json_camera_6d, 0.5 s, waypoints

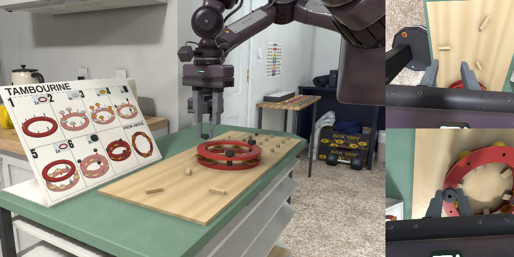R 42 20 1077, 0 98 21, 97 5 -23, 25. L 33 -24 747, 0 98 22, -78 -14 61, 40. Base. Camera 334, 0 -98 -22
{"right": {"position": [0.042, 0.020, 1.077], "rotation": [0.230, -0.208, 0.951, 0.973, 0.046, -0.225], "gripper": 0.025}, "left": {"position": [0.033, -0.024, 0.747], "rotation": [-0.622, 0.171, -0.764, -0.783, -0.136, 0.607], "gripper": 0.040}, "base": [0.000, 0.000, 0.000]}

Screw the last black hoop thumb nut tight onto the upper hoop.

{"right": {"position": [0.042, 0.022, 1.077], "rotation": [0.230, -0.208, 0.951, 0.973, 0.046, -0.226], "gripper": 0.017}, "left": {"position": [0.033, -0.024, 0.747], "rotation": [-0.622, 0.170, -0.764, -0.783, -0.135, 0.607], "gripper": 0.040}, "base": [0.000, 0.000, 0.000]}
